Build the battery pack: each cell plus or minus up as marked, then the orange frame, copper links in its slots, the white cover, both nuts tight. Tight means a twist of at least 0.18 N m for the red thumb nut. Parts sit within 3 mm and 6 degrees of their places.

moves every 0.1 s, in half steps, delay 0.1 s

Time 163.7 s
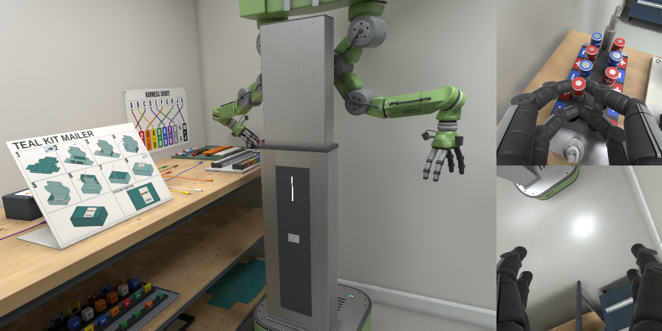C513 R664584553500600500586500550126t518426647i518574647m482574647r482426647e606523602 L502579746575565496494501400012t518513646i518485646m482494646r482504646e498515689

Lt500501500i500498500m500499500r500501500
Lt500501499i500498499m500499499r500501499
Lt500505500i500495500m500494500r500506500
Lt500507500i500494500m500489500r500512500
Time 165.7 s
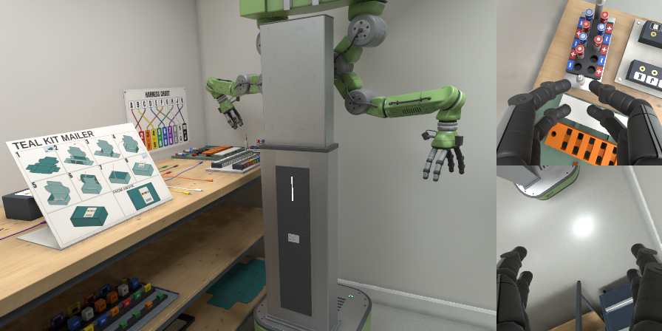C513 R664584553500600500586500550126t518426647i518574647m482574647r482426647e606522602 L477554748544590500484508402021t518519647i518482647m482481646r482519646e497499688

L426500507510508538500
L426504507510508538500
L426508505510508538500
L426508505510508538500
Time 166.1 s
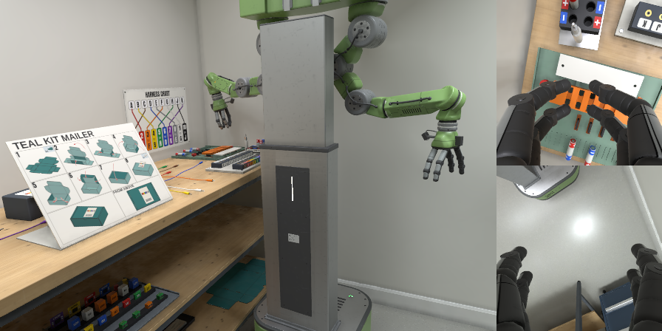C513 R664584553500600500586500550126t518426647i518574647m482574647r482426647e606522602 L458554750515599505474509404021t518519647i518482647m482481646r482519646e496506688

L426508505512508539500
L426510505512508539500
L426514505510508538500
L426518505510508538500
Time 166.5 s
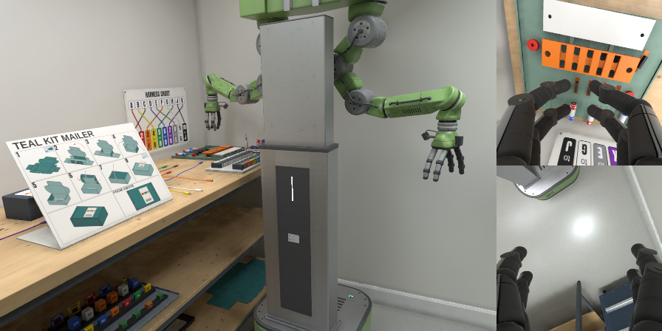C513 R664584553500600500586500550126t518426647i518574647m482574647r482426647e606522602 L442556752492599512467509406021t518519647i518482647m482481646r482519646e496512687

L426524505510508540500
Re500510500 L426534507512508540500e507522489
L428542507512508539500
L429554503512508539500
